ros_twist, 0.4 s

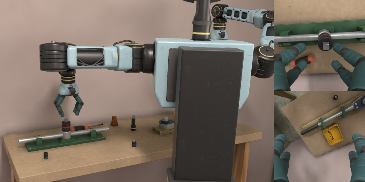R 538 -183 367, 0 0 -100, 0 100 0, 112, tips 19 -66 131, 19 66 131, -19 66 131, -19 -66 131. L 279 506 137, 3 0 -100, -40 92 -1, 46, tips 18 31 131, 19 -31 131, -19 -32 131, -19 32 131. Base. Camera -1136 240 568, 97 -2 -23, -1 -100 3

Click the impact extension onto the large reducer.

right_twist: {linear: {x: 0.002, y: 0.000, z: -0.001}, angular: {x: 0.00, y: 0.00, z: 0.00}}
right_gripper: {position: 0.112}
right_thumb: {thumb_x: 0.000, thumb_y: 0.000, thumb_z: 0.000}
right_index: {index_x: 0.000, index_y: 0.000, index_z: 0.000}
right_middle: {middle_x: 0.000, middle_y: 0.000, middle_z: 0.000}
right_ring: {ring_x: 0.000, ring_y: 0.000, ring_z: 0.000}
left_twist: {linear: {x: 0.202, y: -0.176, z: 0.011}, angular: {x: 0.00, y: 0.03, z: 0.00}}
left_gripper: {position: 0.045}
left_thumb: {thumb_x: 0.000, thumb_y: 0.000, thumb_z: 0.000}
left_index: {index_x: 0.000, index_y: 0.000, index_z: 0.000}
left_middle: {middle_x: 0.000, middle_y: 0.000, middle_z: 0.000}
left_ring: {ring_x: 0.000, ring_y: 0.000, ring_z: 0.000}
cmd_vel: {linear: {x: 0.000, y: 0.000}, angular: {z: 0.000}}
